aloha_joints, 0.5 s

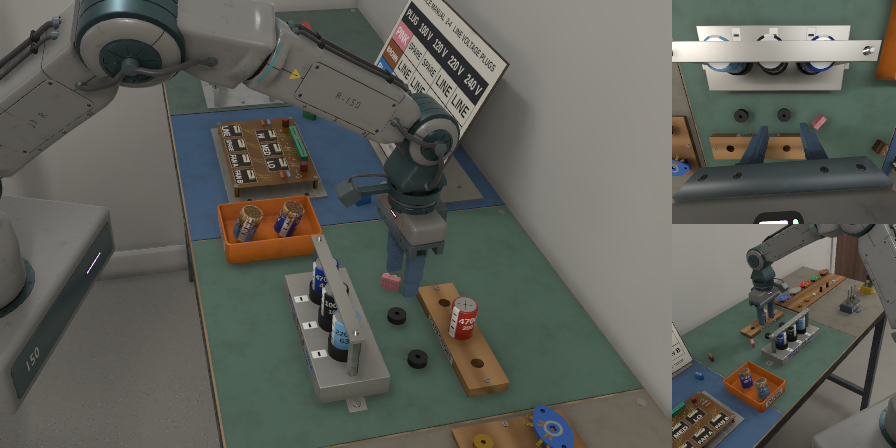R joints 11 45 33 85 -27 59 2, 630 100 935, -1 0 -100, -46 89 0, 44. Torso joints 515. Base. Camera 620 -697 1592, -8 80 -59, 99 14 4
[0.197, 0.778, 0.582, 1.487, -0.468, 1.029, 0.028, 0.40, 0.515, 0.000, 0.000, 0.000]

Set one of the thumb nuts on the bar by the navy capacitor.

[0.222, 0.845, 0.621, 1.512, -0.548, 0.972, -0.225, 0.40, 0.515, 0.000, 0.000, 0.000]
